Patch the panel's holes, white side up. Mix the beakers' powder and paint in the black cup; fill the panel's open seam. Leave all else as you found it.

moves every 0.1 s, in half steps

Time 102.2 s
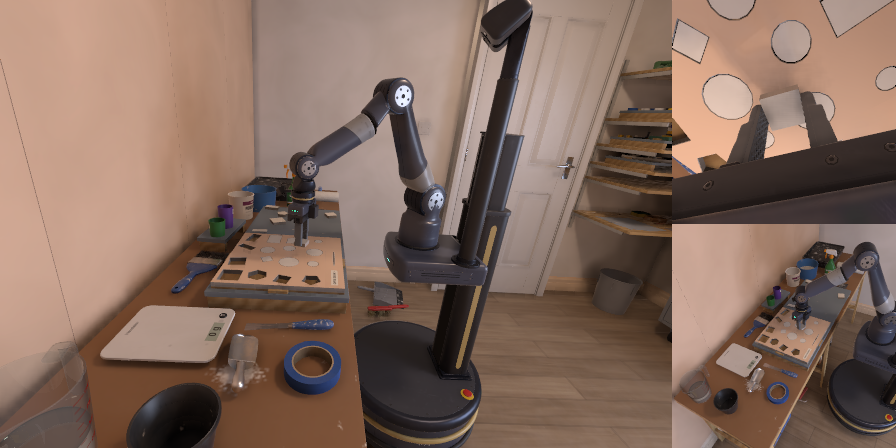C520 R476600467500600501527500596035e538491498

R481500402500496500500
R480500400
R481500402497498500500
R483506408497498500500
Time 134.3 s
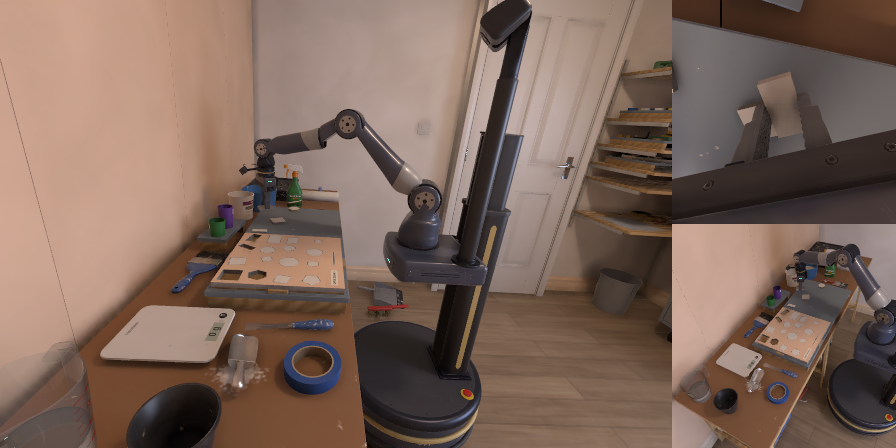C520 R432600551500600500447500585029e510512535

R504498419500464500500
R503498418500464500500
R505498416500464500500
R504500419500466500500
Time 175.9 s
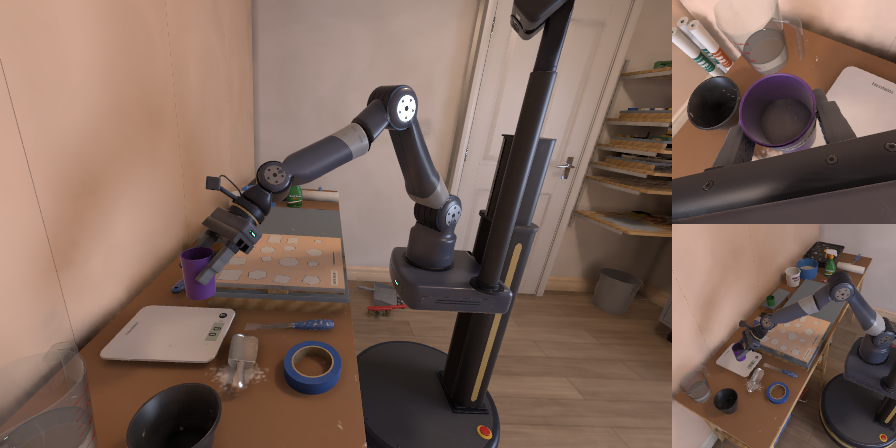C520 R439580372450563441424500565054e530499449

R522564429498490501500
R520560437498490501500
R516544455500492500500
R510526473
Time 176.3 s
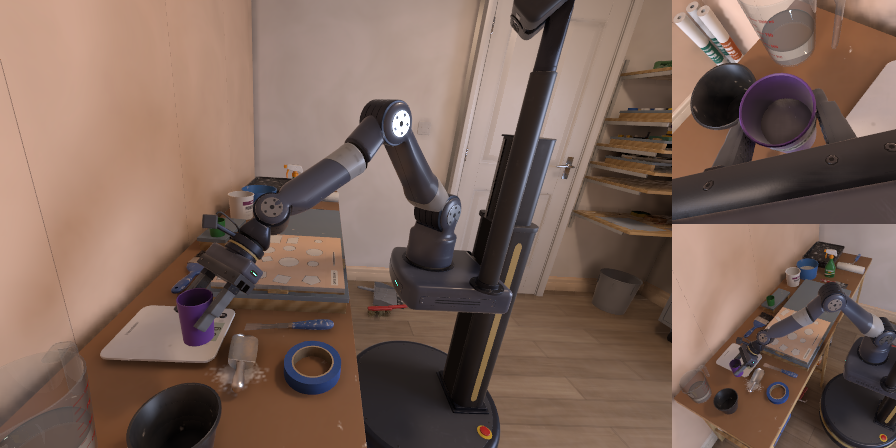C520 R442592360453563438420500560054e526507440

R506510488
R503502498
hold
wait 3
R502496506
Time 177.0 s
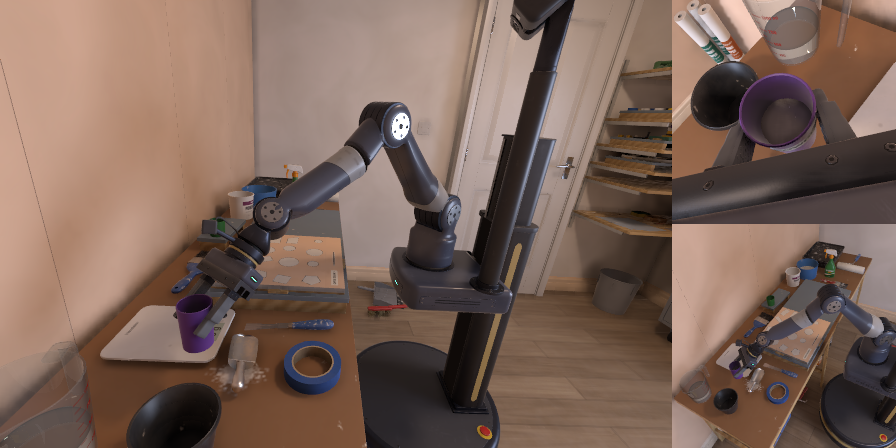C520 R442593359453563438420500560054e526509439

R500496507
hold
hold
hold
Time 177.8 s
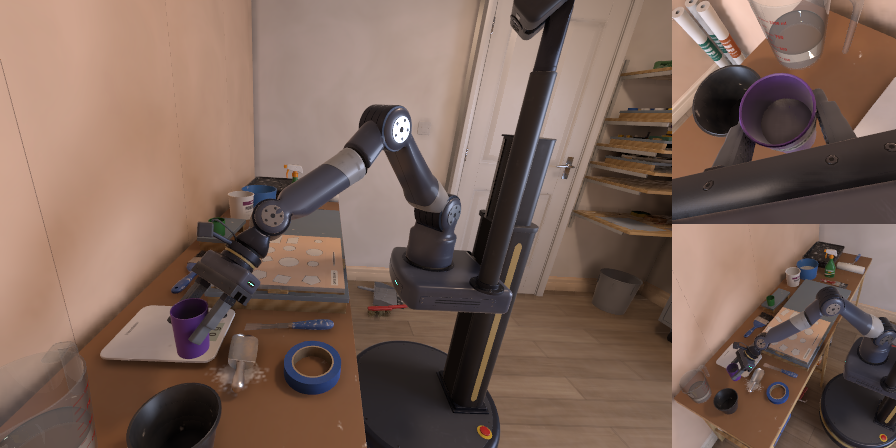C520 R442593353453564440419495559054e526510436

R502496433514496509500
R502496429514496509500
R500496440514496509500
R500494457514496509500
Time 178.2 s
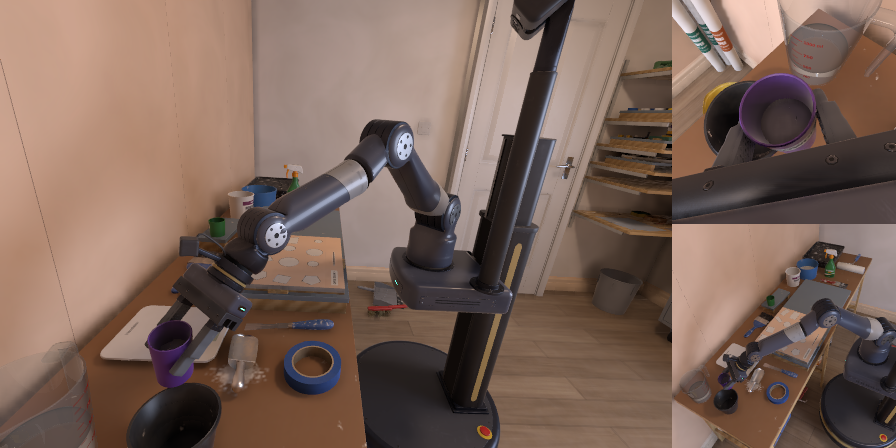C520 R442592339450568446418483555054e526518427

R498494481525492516500
R494494502538488524500
R494494509544488529500
R493498510546488531500
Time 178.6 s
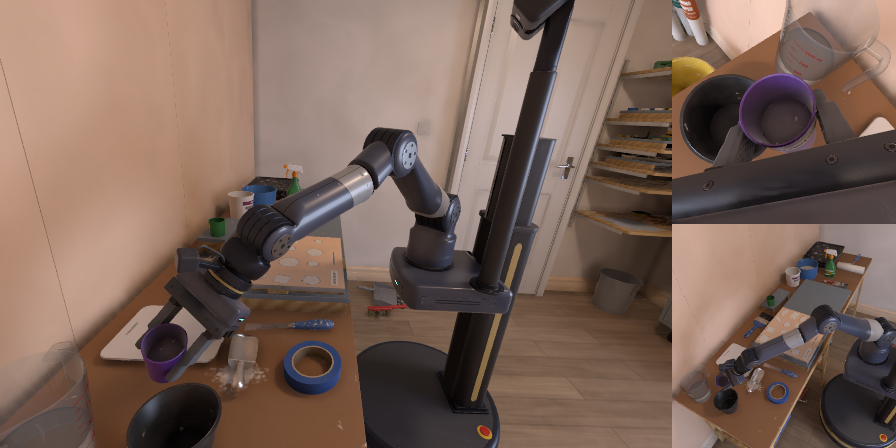C520 R441592338441571461420454538054e528522422

R495502506547488530500
R495504506547488530500
R496508505547486530500
R495510504544486529500
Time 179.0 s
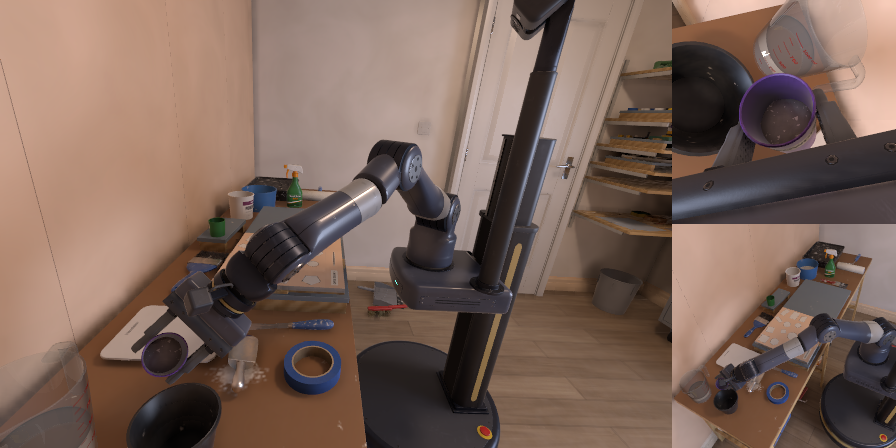C520 R439594339429567480430429509054e530528416

R497506500544488529500
R499502498547488530500
R500500497547486530500
R500500497544486529500
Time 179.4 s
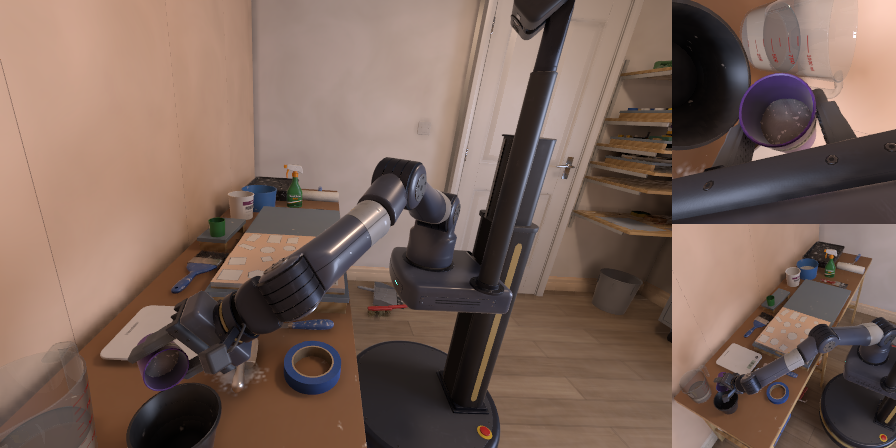C520 R438595338417555493448418475054e532536410

R502498496542488529500
R504496495539490526500
R505492494535490524500
R505492494534490522500
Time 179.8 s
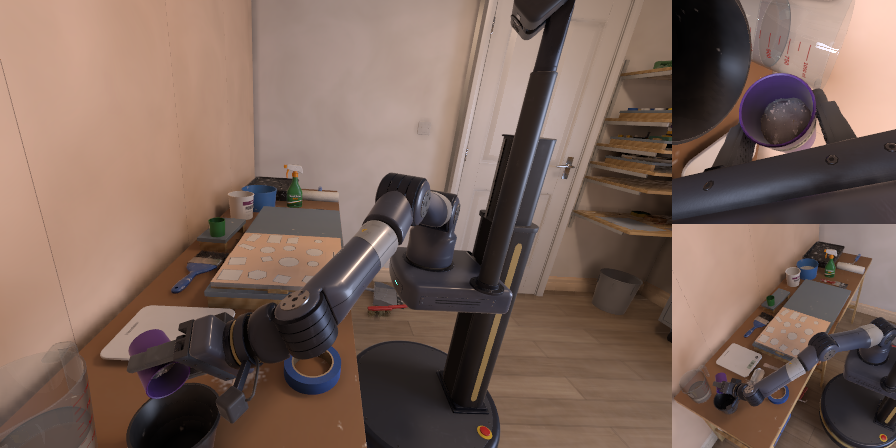C520 R439594337408539500467422447054e535543406

R505494494533492520500
R507496492530492520500
R507496492531490522500
R508496491533490520500
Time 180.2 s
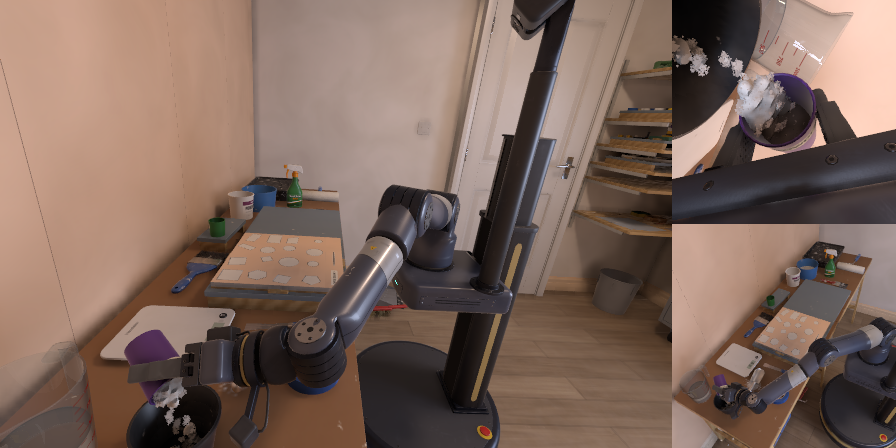C520 R440594334403524501483434427054e536549403

R508496491533492520500
R510494490531492522500
R511494492531490522500
R512494493533490520500
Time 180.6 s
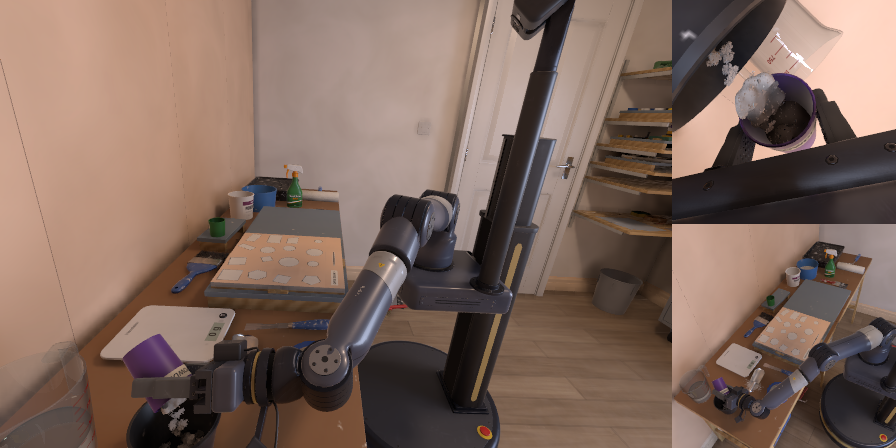C520 R442593332400509498498452412054e537553402

R512492493532490519500
R512492493532492519500
R511492494531492522500
R512494496530490520500
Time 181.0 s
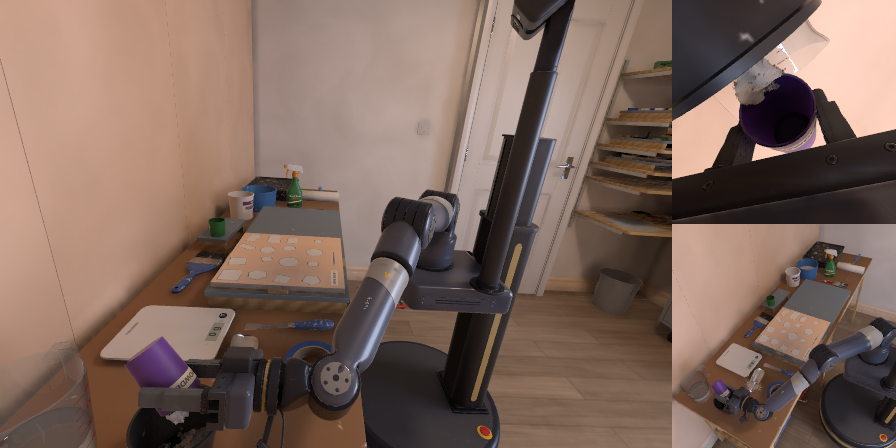C520 R445592330401495491510476403054e538554401

R509496498524492515500
R507496500514496509500
R503498500506498505500
hold
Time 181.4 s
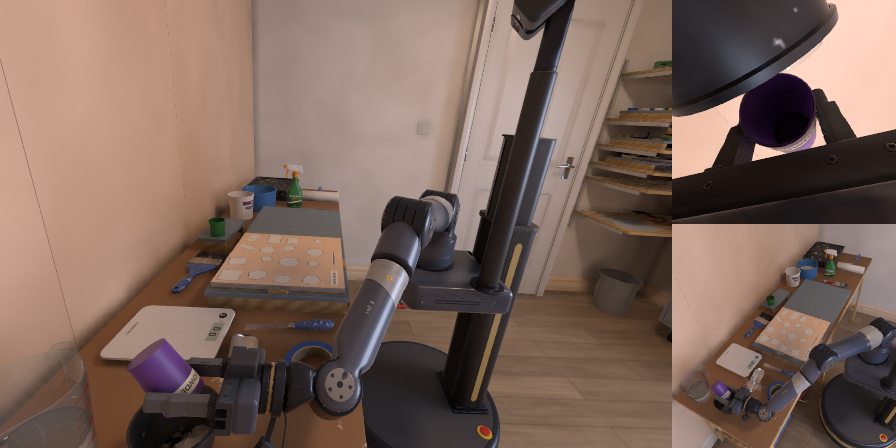C520 R446592329401490487514486402054e538554401

R501498502500500500500
hold
hold
hold
R498498504491502494500
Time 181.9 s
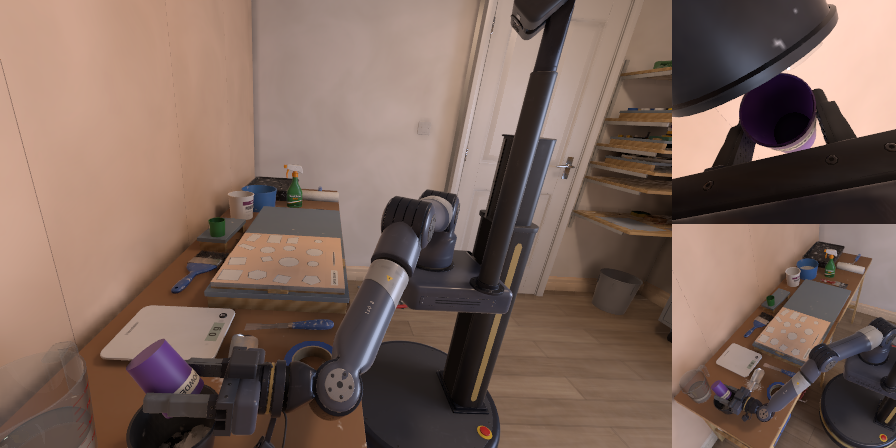C520 R446592329401490487514486402054e538554401

R495498506482506489500
R490500510467510480500
R487506512457512472500
R485506516452514469500
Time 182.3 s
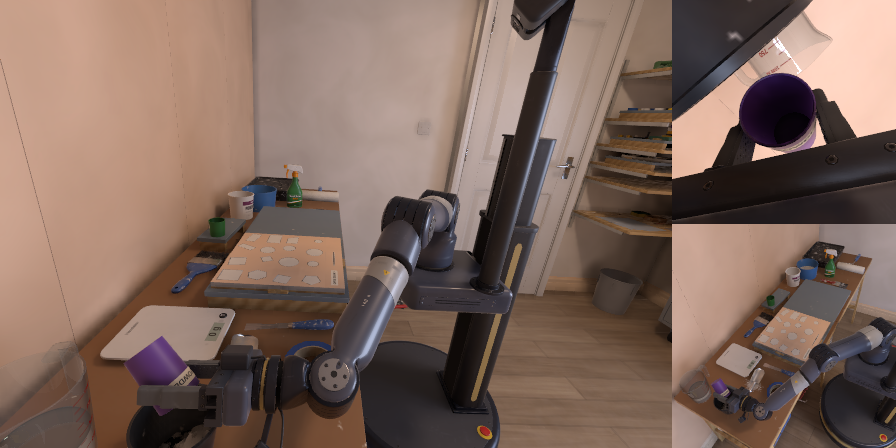C520 R443593331400502495504463407054e538554401

R484506519449516468500
R486502518448516467500
R489500518448514467500
R492500519449514468500
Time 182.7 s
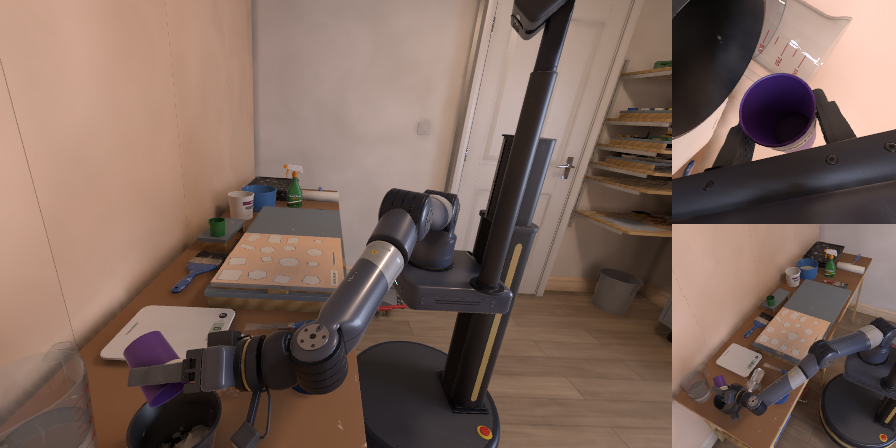C520 R440594334403526501481432430054e536549403

R493502518449514468500
R495504516449514468500
R496502515449514468500
R501500512450514467500
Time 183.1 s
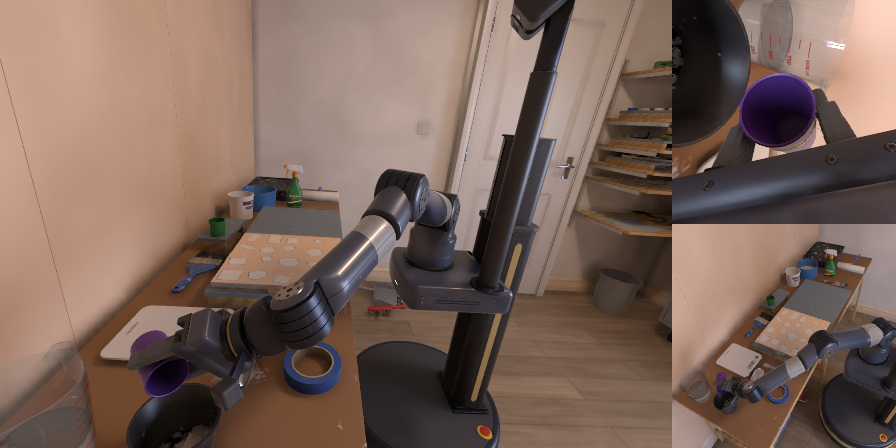C520 R439595338412548497456418463054e534540408

R503496510449514466500
R503494508448514467500
R504492505449514468500
R507486502449514468500
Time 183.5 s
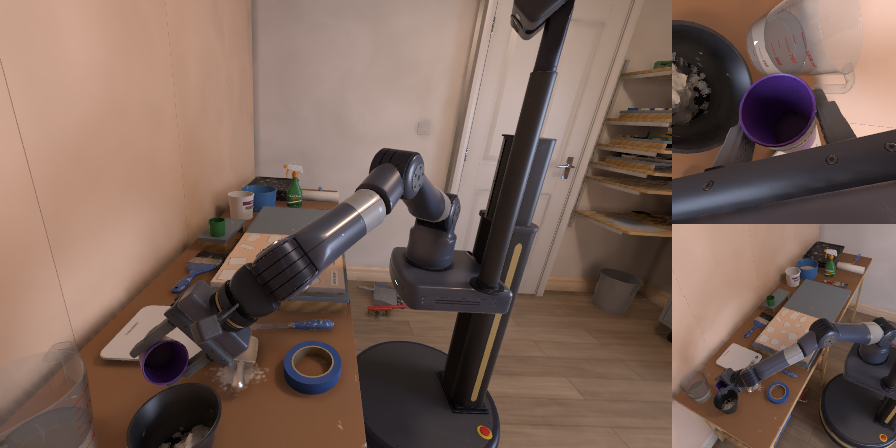C520 R439594339426565483434425502054e531531414

R504484509452514469500
R494488545462516479500
R483494585474516489500
R478496604480516493500
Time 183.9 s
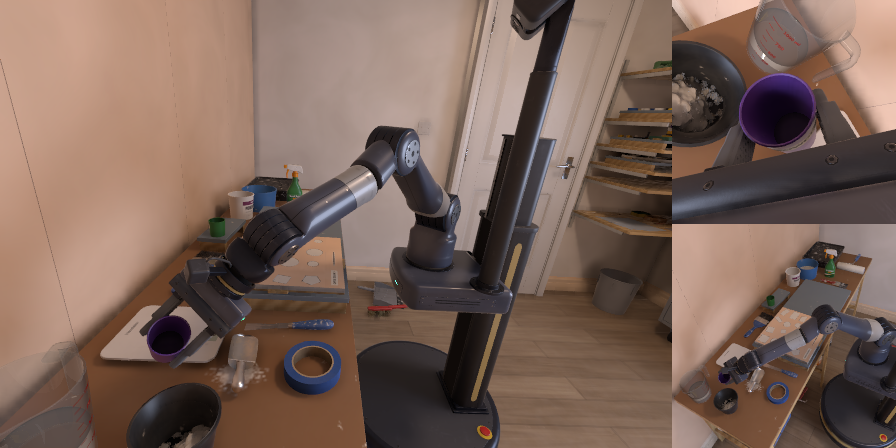C520 R437592348434569471425441530054e529519424

R477496607482516493500
R477492607484516495500
R477488607486514495500
R478486601489510496500
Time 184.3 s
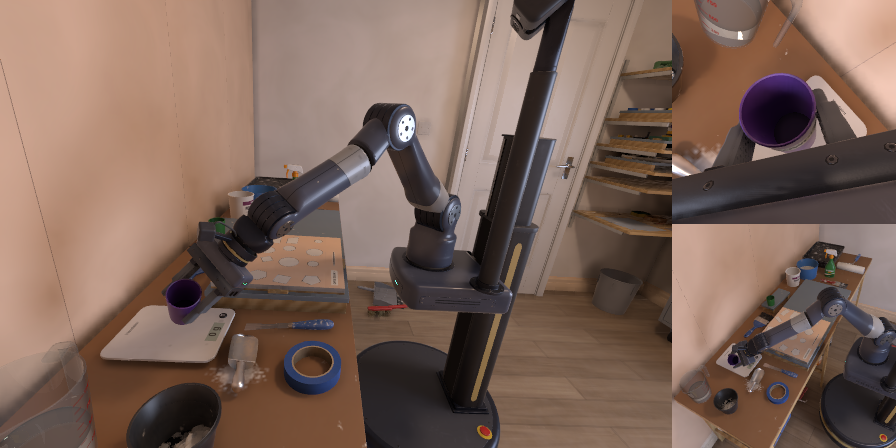C520 R432591372433568470427449546054e528508437

R481486594492508499500
R479482596493508498500
R479480598493508498500
R477480600493508498500
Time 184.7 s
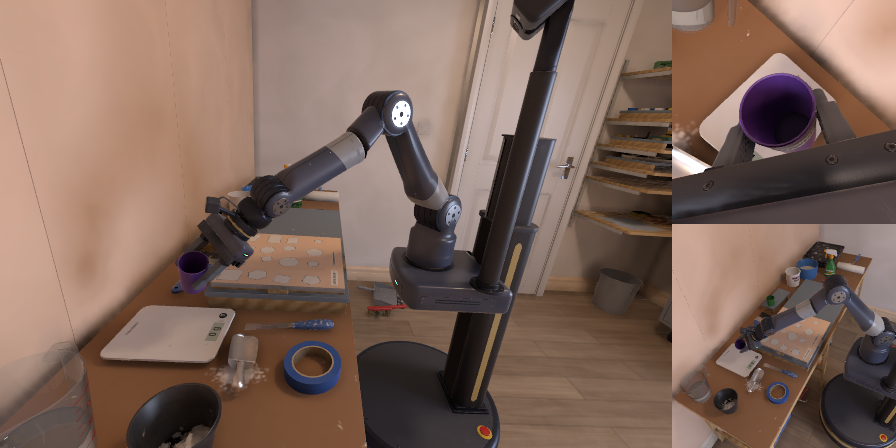C520 R427587393433568470429454554054e528502448

R478480601492506499500
R478480601490506497500
R478480601492508496500
R478480601493508498500
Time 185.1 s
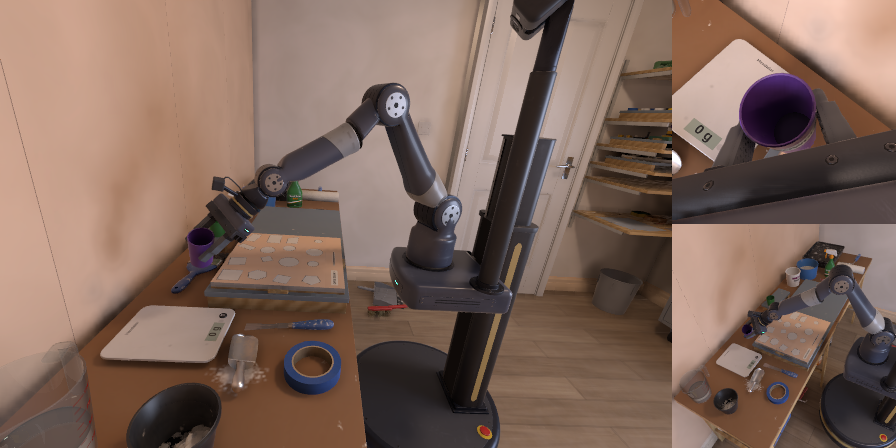C520 R422584415433567469432459560054e527497460

R479480598492506499500
R480480600492506499500
R478480601493508498500
R478478601492508496500
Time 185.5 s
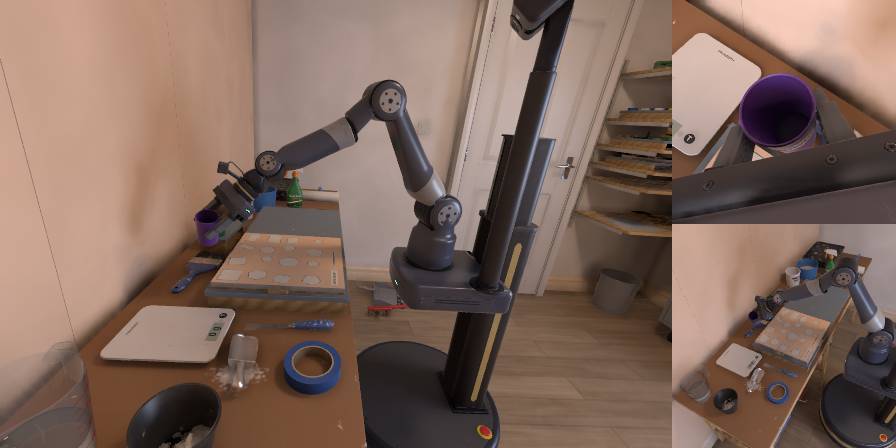C520 R417579437432566469435464566054e527495470

R477480600492508496500
R478480601492508499500
R478480601492506499500
R480480600493506498500
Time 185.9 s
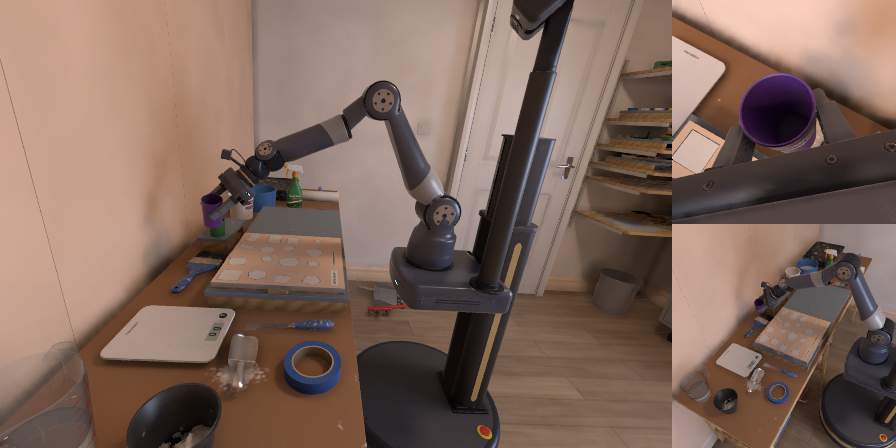C520 R412575459432566468437470572054e526495479

R478480601493508498500
R478480601492508499500
R479482598492508499500
R479490596493508498500
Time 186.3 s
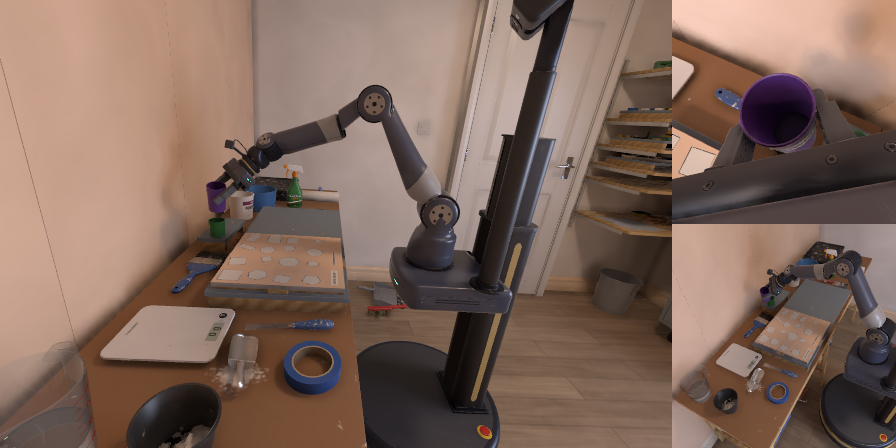C520 R407571481431565468441476577054e524497489

R479498593492508496500
R480510590490508497500
R480520590489510498500
R482532586488512497500
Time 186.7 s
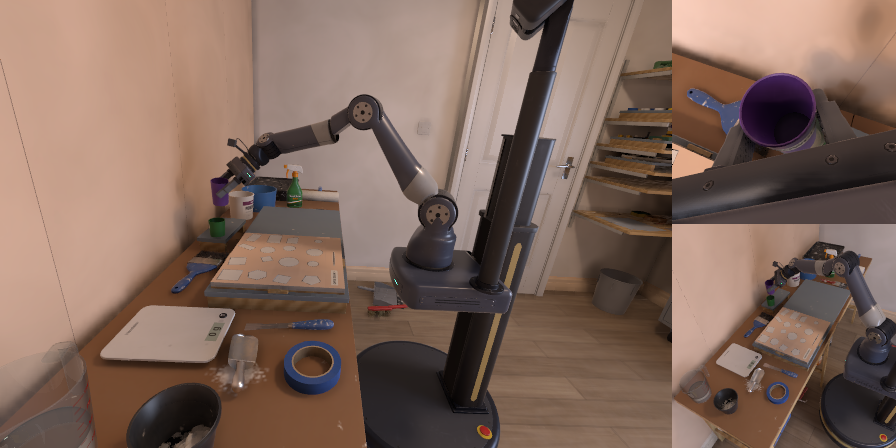C520 R402574501431565468446483582054e518504498

R482544583486514495500
R483554580485514496500
R484562575485512496500
R485564566488512497500
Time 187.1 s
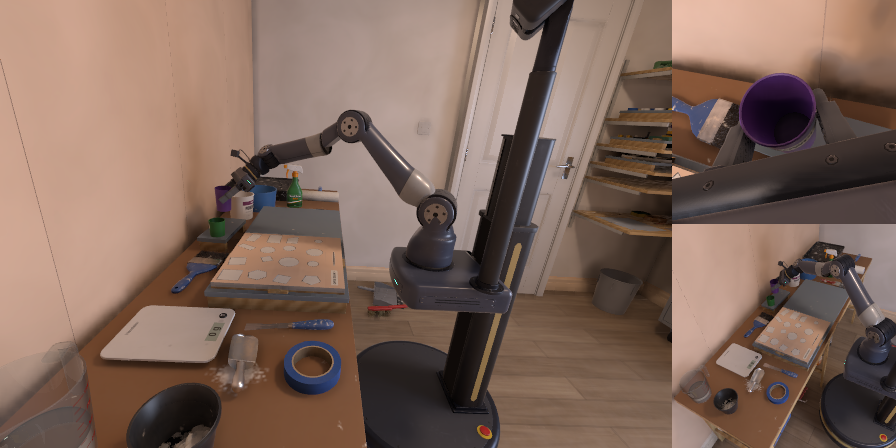C520 R398586519430564467454495589054e511515509

R490560553490510497500
R495552534494506499500
R498548517
R499540506500502500500
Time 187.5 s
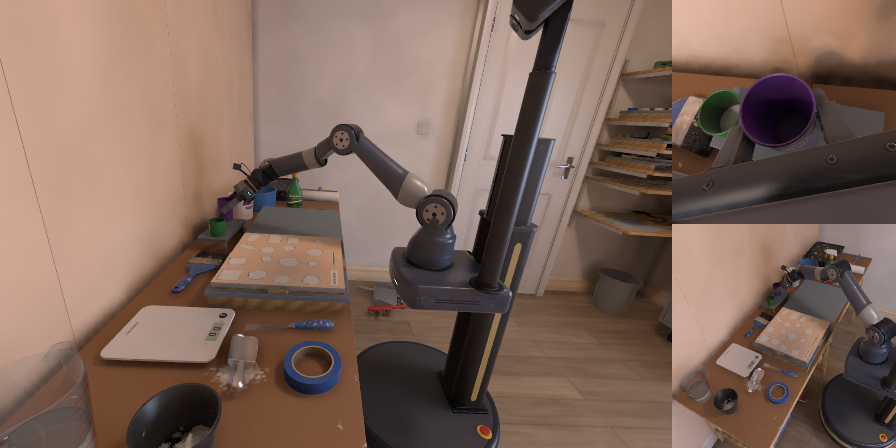C520 R396598527429563468458500591054e507524514

R501532502
R502522499500500500500
R502512499
hold
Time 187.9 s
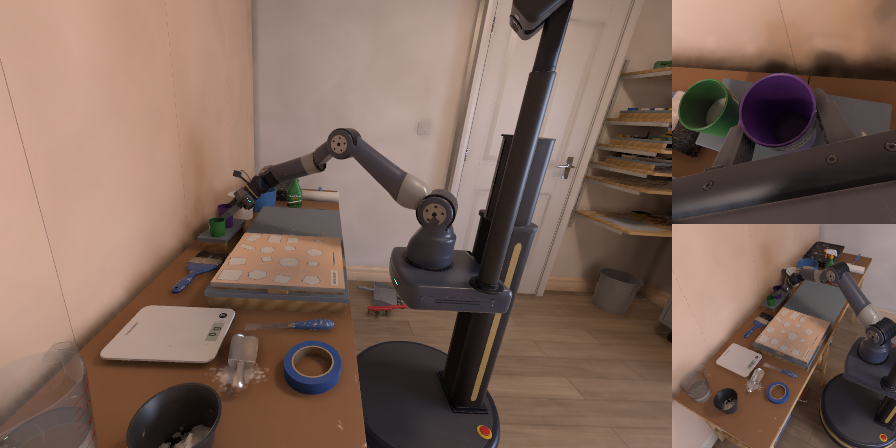C520 R396604527429563468458500591054e506527515

R503500500
hold
hold
R502500499500500500511
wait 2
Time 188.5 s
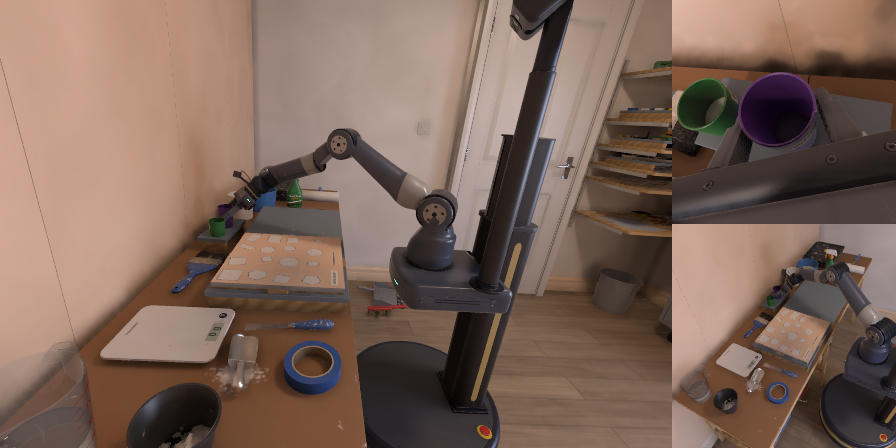C520 R396604527429563468458500591064e506528515

hold
R507492502
R518484507
R530474513
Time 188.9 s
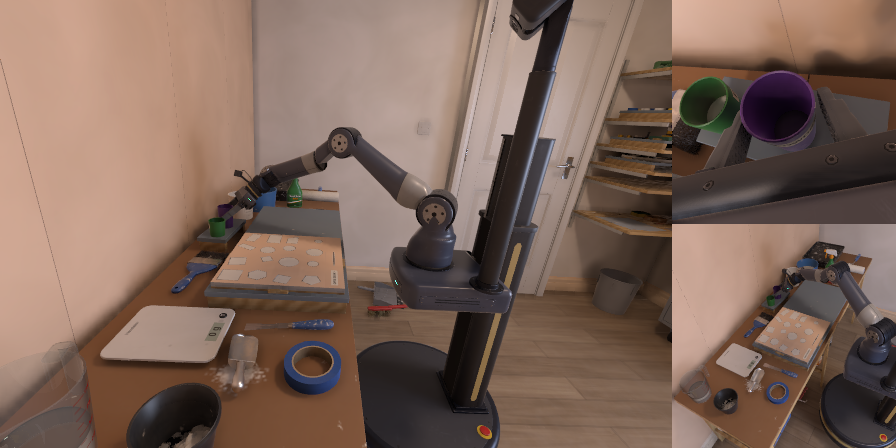C520 R397603528429563468458500591065e507526515

R540464517
R548458521
R552454523
R540462510501506494500
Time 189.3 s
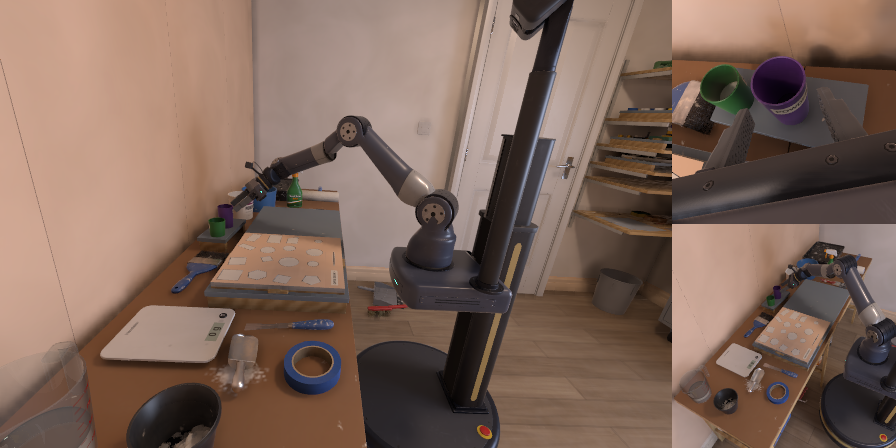C520 R407594533429563468459500591065e514516516

R517478490500518487500
R501490474502526483500
R498492471503530480500
R500490473503530480500
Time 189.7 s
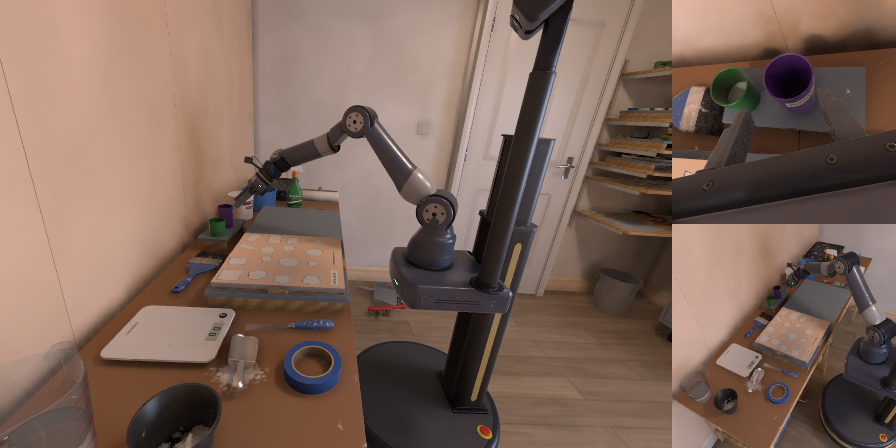C520 R409591529433571481475503597065e517509509

R500490473504528482500
R501492472504530482500
R501492472501530482500
R500494473501530482500
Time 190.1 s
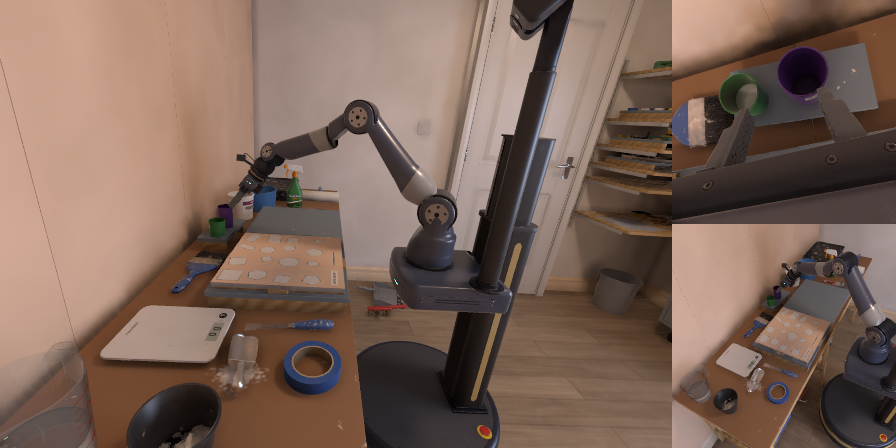C520 R409589523441580497497502600065e517506501

R501496474503530480500
R502498473502530483500
R502498473503530490500
R500500473506532498500
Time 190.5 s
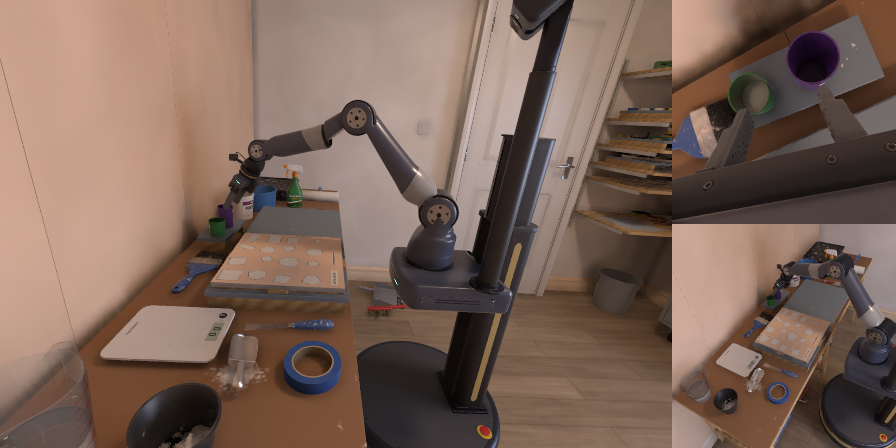C520 R408589517451587511520499598065e514507494

R498500474508532507500
R495502474508530514500
R495502474508530517500
R495506474508530517500
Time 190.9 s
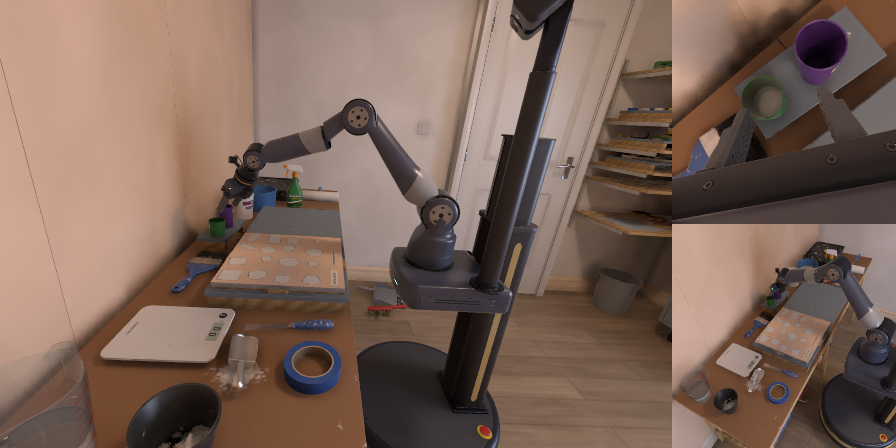C520 R407590511449581527542496591065e514506487

R498508474510530517500
R498508474510530517500
R498506474508530517500
R496506475508530517500
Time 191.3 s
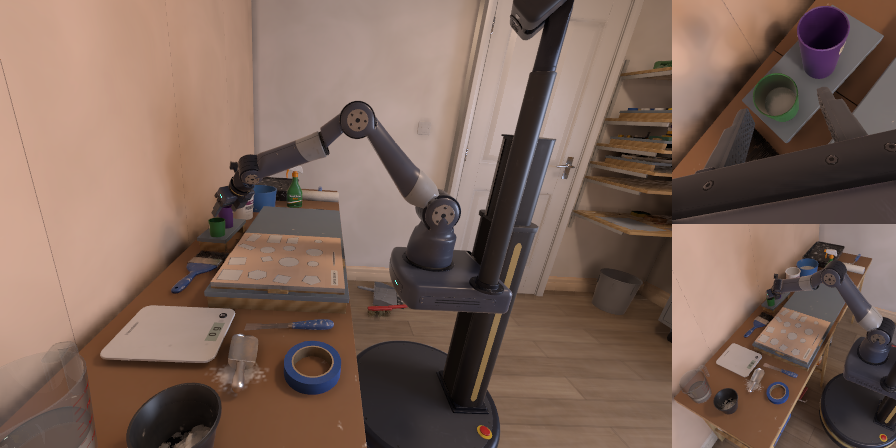C520 R406592505447572545562497579065e512508480

R499508476510530517500
R499506478509526516500
R499502486504518512500
R501500492502510506500
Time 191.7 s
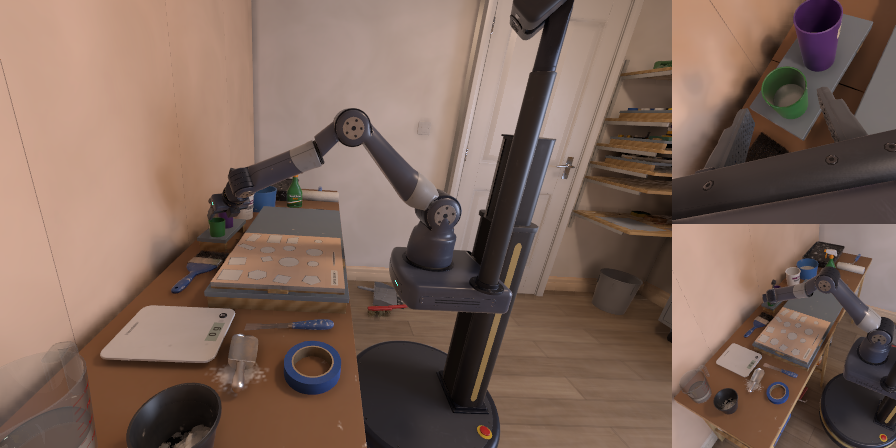C520 R405593500449564558575500566065e508513473

hold
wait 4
R503500500
hold
hold
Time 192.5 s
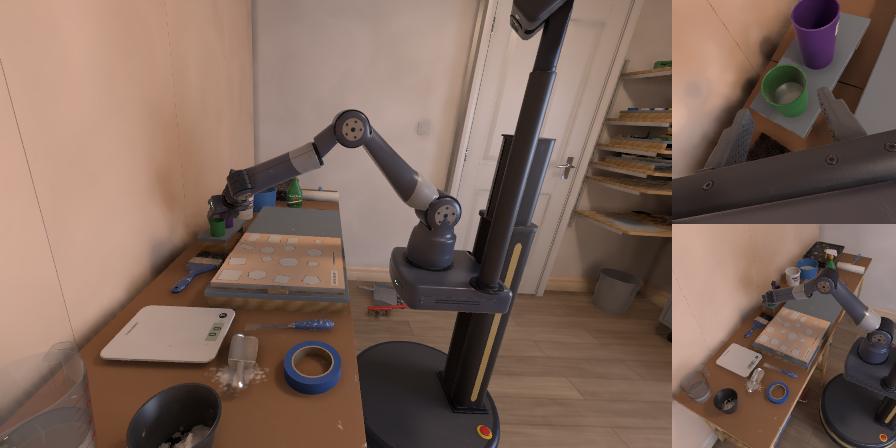C520 R405594499450563559576500565065e508513473

hold
R494514509
R487532520
R482542529
